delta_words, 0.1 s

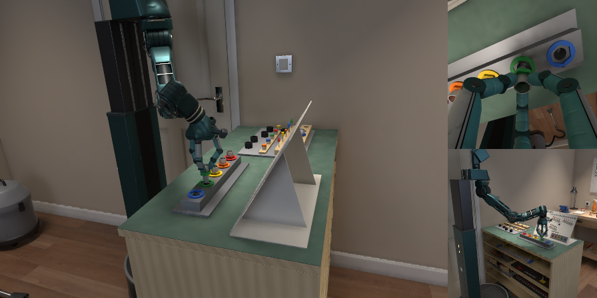R -83 367 896, 0 100 0, -96 0 -29, 18, tips 0 -16 151, 15 9 152, -15 9 152. Base. Camera 1332, -2 33 94, 100 7 0

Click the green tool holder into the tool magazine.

R right 1 down 14 ccw 2 close 2t500525485i467483475m532481475 B500500500
